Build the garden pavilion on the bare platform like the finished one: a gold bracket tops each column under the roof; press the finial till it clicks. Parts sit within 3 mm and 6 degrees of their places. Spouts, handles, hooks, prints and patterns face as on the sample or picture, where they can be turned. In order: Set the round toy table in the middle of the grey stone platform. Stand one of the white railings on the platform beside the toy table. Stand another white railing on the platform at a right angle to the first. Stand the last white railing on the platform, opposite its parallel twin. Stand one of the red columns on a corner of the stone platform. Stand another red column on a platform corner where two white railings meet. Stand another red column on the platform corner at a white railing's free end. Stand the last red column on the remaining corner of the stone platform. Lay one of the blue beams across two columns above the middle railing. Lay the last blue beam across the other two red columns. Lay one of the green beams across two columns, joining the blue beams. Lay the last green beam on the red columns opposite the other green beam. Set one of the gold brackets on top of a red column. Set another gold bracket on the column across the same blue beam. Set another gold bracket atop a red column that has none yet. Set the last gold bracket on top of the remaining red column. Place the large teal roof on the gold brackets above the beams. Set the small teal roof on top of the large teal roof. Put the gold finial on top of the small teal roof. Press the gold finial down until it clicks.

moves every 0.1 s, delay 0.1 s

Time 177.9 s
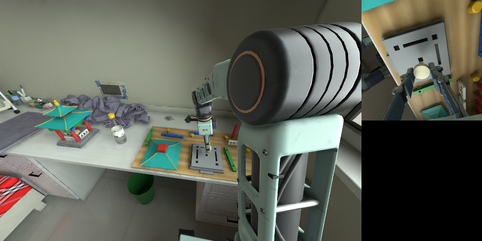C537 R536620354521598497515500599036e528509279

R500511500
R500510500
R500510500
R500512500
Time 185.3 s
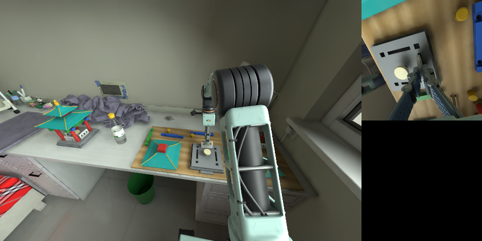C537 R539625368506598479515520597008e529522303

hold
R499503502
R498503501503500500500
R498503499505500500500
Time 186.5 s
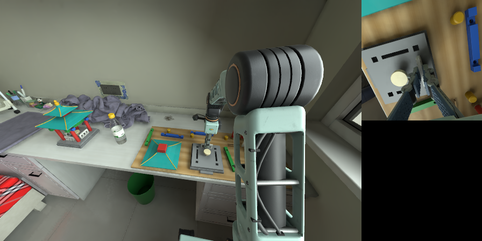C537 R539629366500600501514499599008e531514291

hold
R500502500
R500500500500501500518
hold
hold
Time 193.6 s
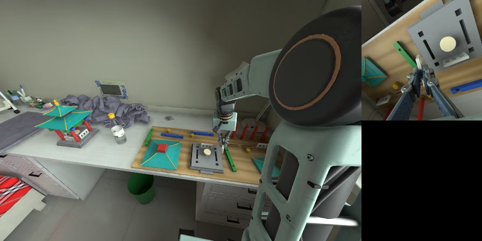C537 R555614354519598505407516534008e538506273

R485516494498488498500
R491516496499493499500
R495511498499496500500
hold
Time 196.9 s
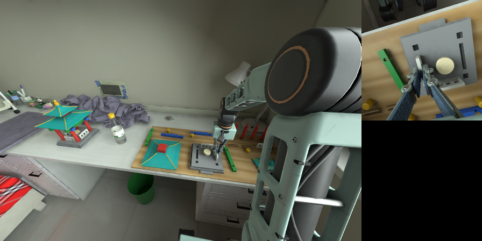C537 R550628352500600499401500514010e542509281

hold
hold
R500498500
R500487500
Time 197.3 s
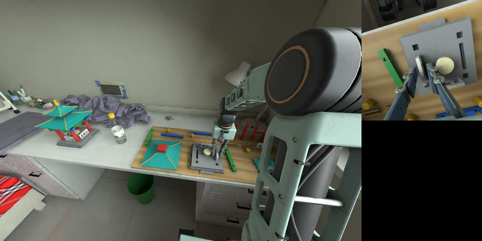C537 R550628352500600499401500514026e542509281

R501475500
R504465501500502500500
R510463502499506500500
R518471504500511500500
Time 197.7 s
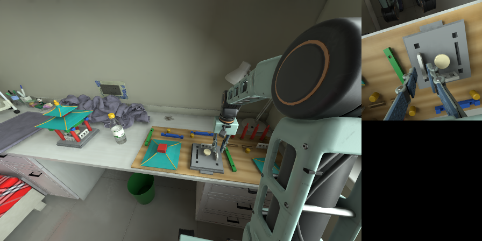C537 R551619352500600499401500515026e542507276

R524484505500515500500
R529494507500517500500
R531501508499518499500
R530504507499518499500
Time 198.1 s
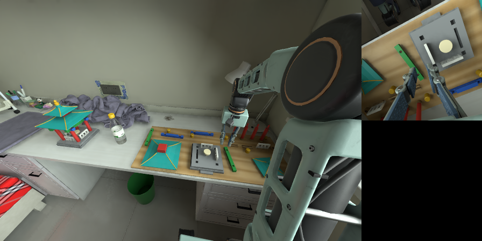C537 R560610355499600500406500535026e543507276

R530504507500518499500
R531504507501518500500
R531504507501518500500
R530503507500518499500
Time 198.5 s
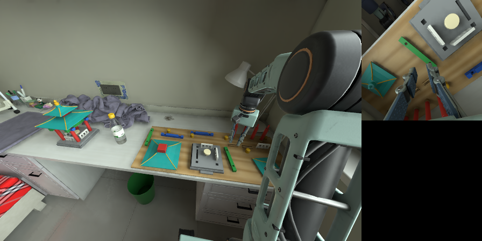C537 R574612358500600499419500559026e547510282

R530503507500518499500
R530503507501518499500
R530503507501518499500
R530504507500518500500
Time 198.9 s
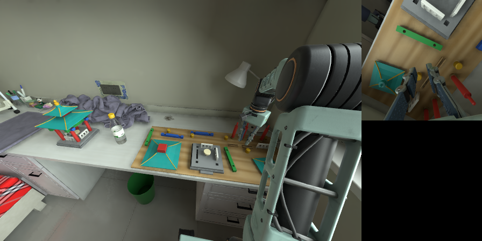C537 R587613361500600499439500579026e550513288

R531504507500518500500
R530503507500518499500
R529503507501518499500
R530504507501518500500
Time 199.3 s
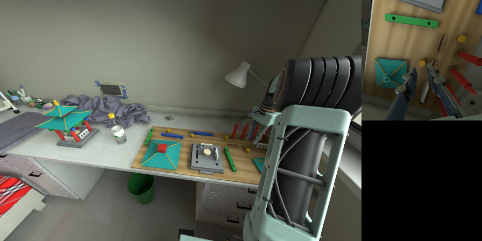C537 R600614364500600499463501593026e555518294

R531504507500518500500
R531503507500518499500
R529504507500518499500
R528508506500517499500
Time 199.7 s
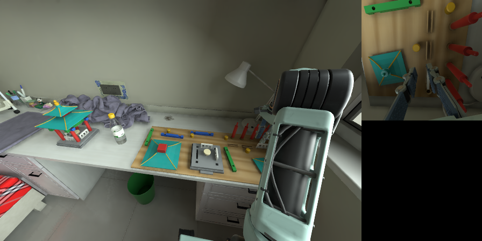C537 R613616367500600499489500599026e561524301

R526513506501515500500
R520516505501511500500
R512516503500507499500
R505510502500504499500
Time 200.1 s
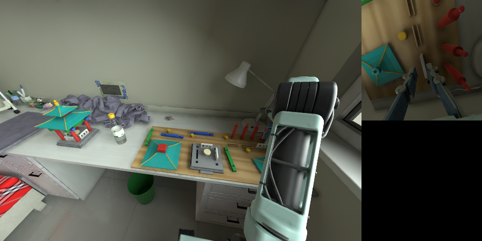C537 R624621369499600500512500599026e567531306

hold
hold
R500500500
R500502500
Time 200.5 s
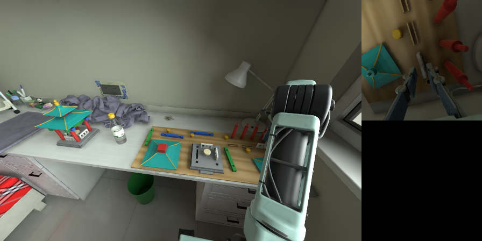C537 R626623370500600500515500599026e568533307

R500510500500499500500
R499519500
R499521500
R499516500
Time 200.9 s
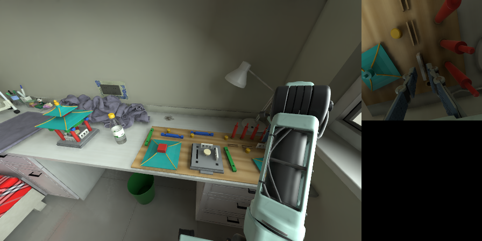C537 R626629370500600500514500599026e568534309

R500508500
R500503501
hold
R500500500500500500475
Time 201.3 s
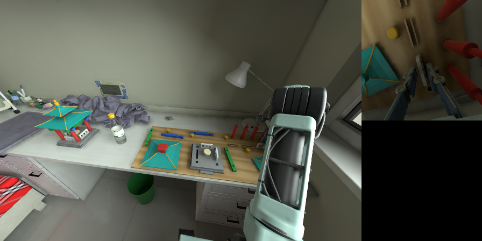C537 R626632370500600500514500599026e569535309

hold
hold
hold
hold
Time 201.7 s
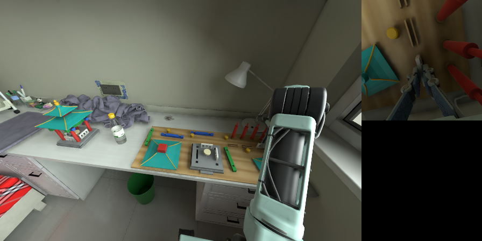C537 R626632370500600500514500599008e569535309

hold
R500498500
R500490500
R499481500
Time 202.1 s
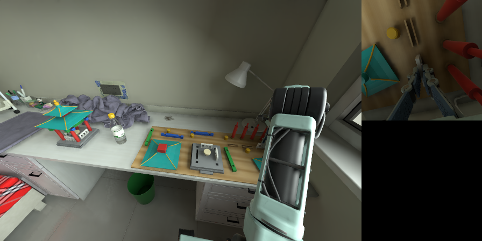C537 R626631370500600500514500599008e569534309

R495471499501498500500
R489466498500495499500
R477471497500490499500
R467481496500485498500
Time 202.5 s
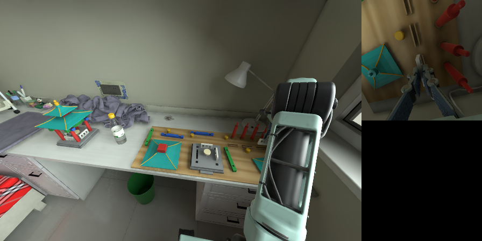C537 R623620370501600501511499599008e566530306

R460489495500482498500
R457495494499482498500
R457498494499482497500
R456498494499481497500
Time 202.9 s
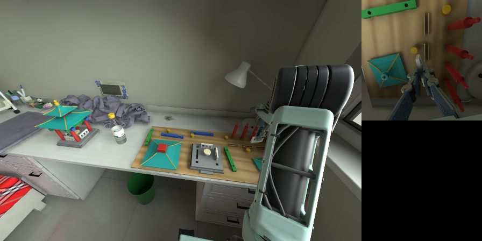C537 R607615367504600501486499599008e556520298

R457497494499481498500
R457497494499481498500
R457497494499481498500
R457497494499481497500
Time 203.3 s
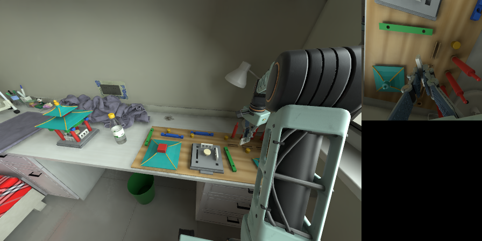C537 R588614365508600502459501591008e547513289

R457498494498482497500
R457497494498482497500
R457497494498482498500
R457497494498481498500
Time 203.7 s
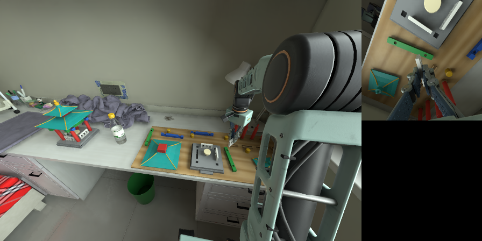C537 R569613362513599503435506576008e541509281

R457498494498481497500
R457498494497482497500
R457498494497482497500
R457497495497481497500
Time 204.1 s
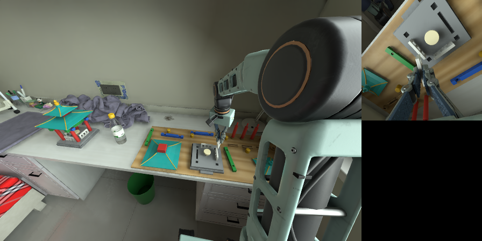C537 R550612359516599504417511554008e536507276

R457498494497481497500
R458501494497482497500
R462511495497484498500
R469521496497487498500
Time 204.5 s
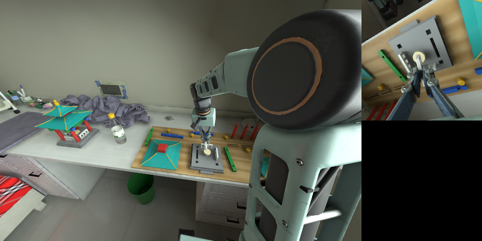C537 R529611357521598506405519525008e531507275

R481525497498492499500
R491522499500497500500
R498513500
hold
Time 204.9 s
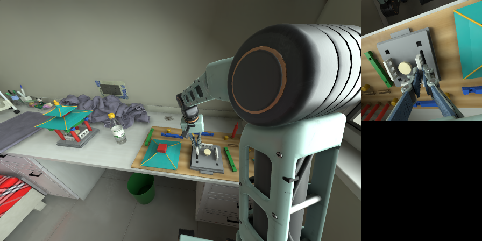C537 R522620355522597505403521515008e529509279

R500500500500500500500
hold
R500501500
R501505500
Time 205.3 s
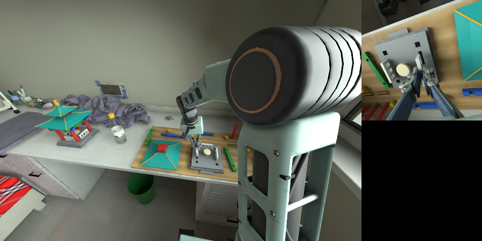C537 R522621355522597505403521515008e529509279

R501510500499500499500
R501510500
R499506500
R499503500
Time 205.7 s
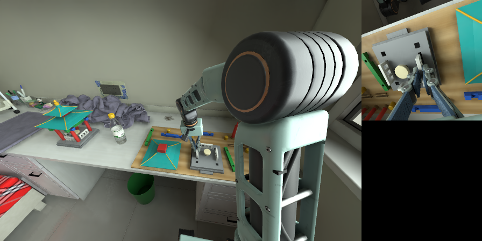C537 R522625355523597504404522515008e528510281

R498503500
hold
R499502498
R500502498500500502500
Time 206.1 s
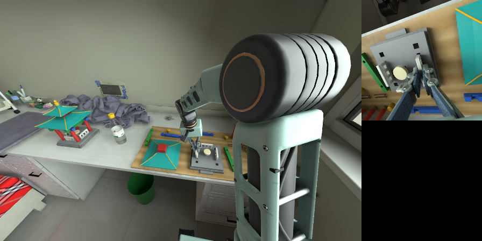C537 R522626356523597505404522515008e528510282

R501502498499500505500
R503502499498500508500
R503502500497500510500
R504503501496500512500
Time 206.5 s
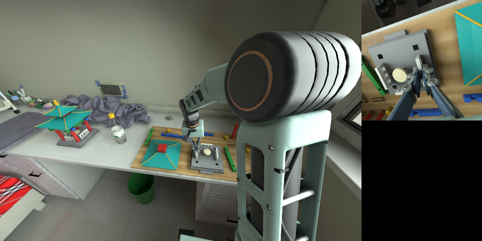C537 R522626355516599503402516515008e530510282

R505505501497500512500
R503507501499500507500
R501506500500500503500
R500504500
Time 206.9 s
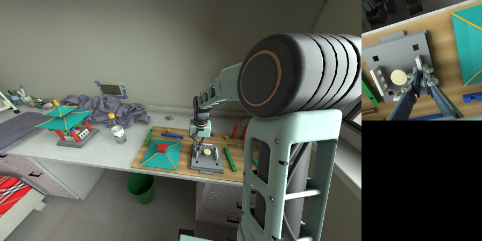C537 R524628356501600499401501514008e534510284

hold
hold
R500501500
R500500500499500499518
hold
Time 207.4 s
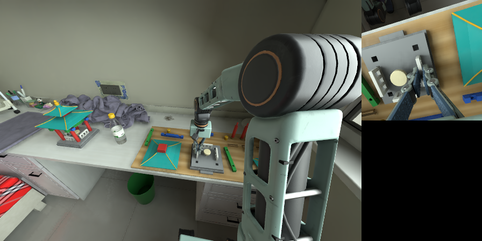C537 R524629356500600500401500514008e535510284

hold
hold
hold
hold
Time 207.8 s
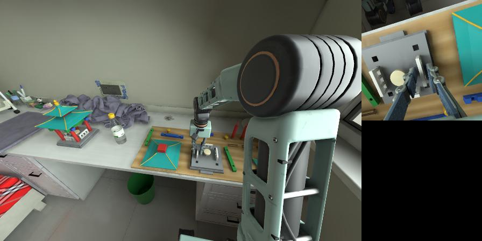C537 R524629355501600499401501514026e534511284

R500498500
R500487500
R501475501
R504467503
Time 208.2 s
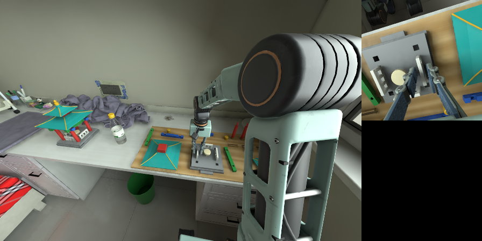C537 R524627355501600499401501514026e535510283

R509464506
R519468511
R529476517500500500510
R537484522
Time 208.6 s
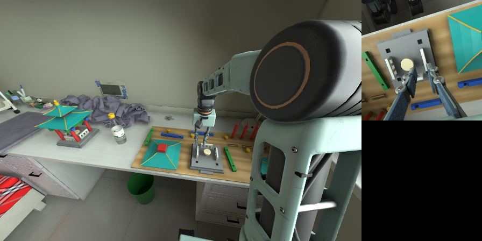C537 R528612358501600499401501514026e536508279

R541486524
R543486525
R543486525501500501500
R544486526
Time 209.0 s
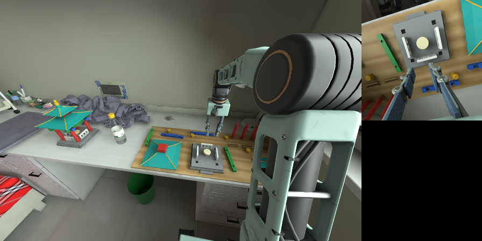C537 R548604369500600499401501514036e542512287

R544486526
R543486526
R543486525
R541487524
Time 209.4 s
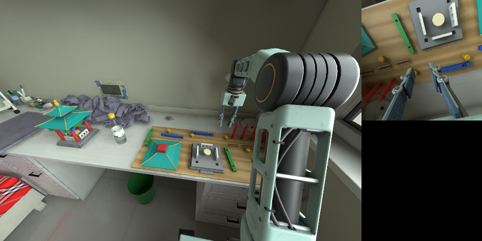C537 R567598381500600499401500514036e549519298

R540490523
R536501521
R530511518
R521516513
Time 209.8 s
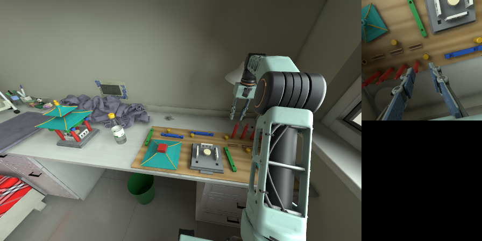C537 R582595389500600499401500514036e555527306

R513516508
R506509504
hold
R500500500
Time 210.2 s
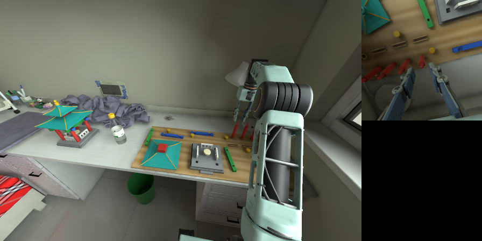C537 R588601393500600499401500514036e559533311

hold
R500500500
hold
R500506500
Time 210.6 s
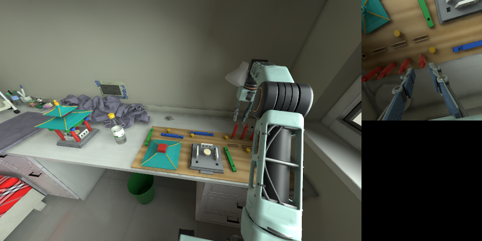C537 R588601393500600500401500514036e559532311

R499518500
R499529500
R499534500
R500531500
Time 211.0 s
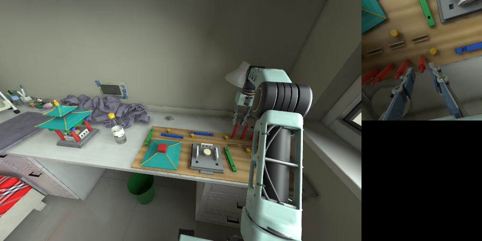C537 R588612393500600499401500514036e559533311

R500525500
R500516500
R500507500
hold
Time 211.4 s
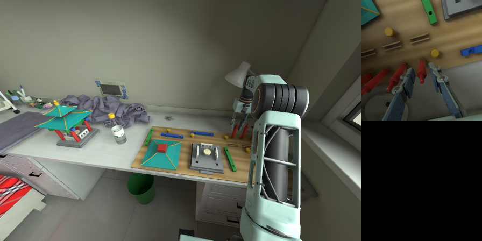C537 R588619393500600500401500514036e559534312

hold
R500500500501500500465
hold
hold
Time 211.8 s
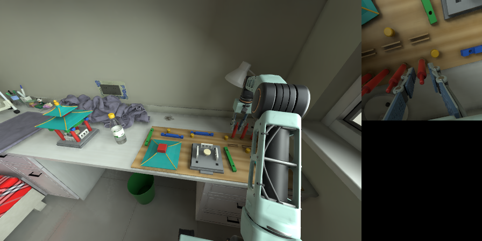C537 R588619393500600500401500514028e559534312

hold
hold
hold
R500498500
R500491500
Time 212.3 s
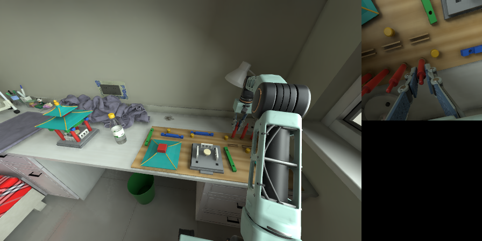C537 R588619393500600501401500514018e559533312

R499481500
R496471498
R491466493
R481470485
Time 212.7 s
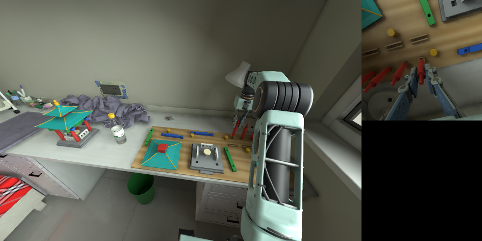C537 R587609392500600501401500514018e558530309

R470478477499500500500
R461485471
R458488468
R456489467
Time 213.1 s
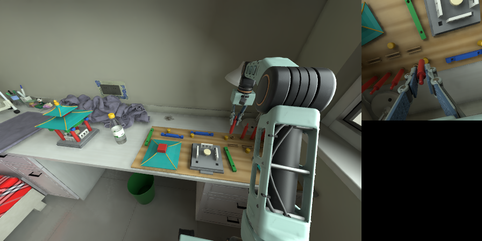C537 R576601384501600501401500514018e552521300

R456490467
R456490466
R457489466
R457489467
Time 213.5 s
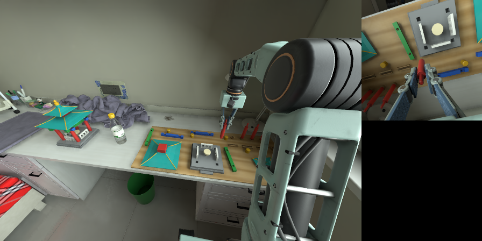C537 R554596367501600501401500514018e542509279

R456490467
R457490468
R458491468
R462499471
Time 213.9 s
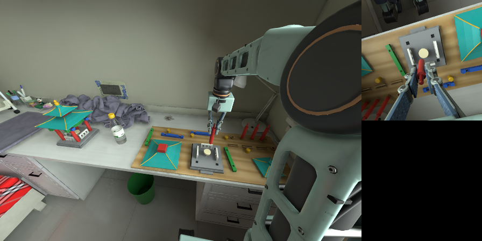C537 R538592354500600501401500514018e539505268

R468510476
R477525483
R486534489
R494532495
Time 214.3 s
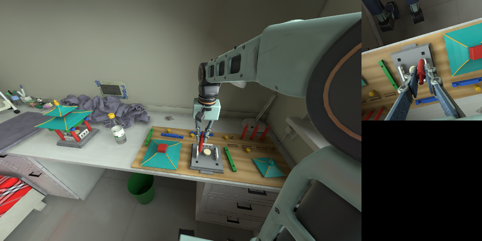C537 R523599343500600500401500514018e537503261

R498525499
R500513500
hold
hold
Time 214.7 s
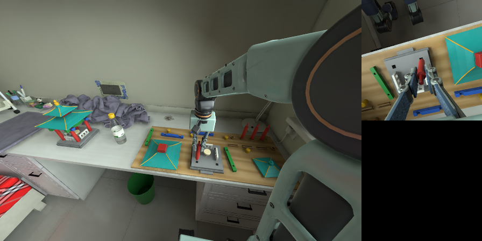C537 R522608342500600500401500514018e537504263

hold
R501507501
R501513501500500499500
R500514500
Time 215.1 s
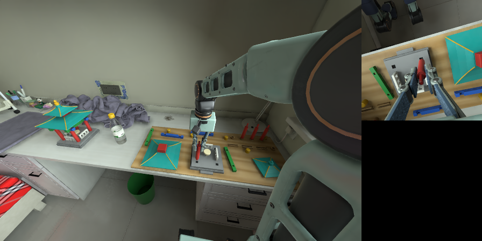C537 R522609343500600500401500514018e536504264

R500511499
R500510500
R500510500
R500511500
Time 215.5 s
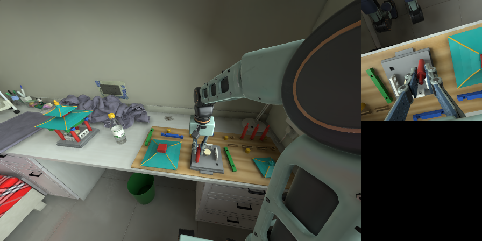C537 R522614343501600500401501514018e536504266

R500512500
hold
hold
R500503500
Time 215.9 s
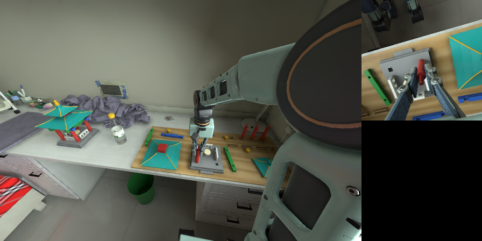C537 R522616343501600500401500514018e536505267

R500500500499500500517
hold
hold
hold
hold
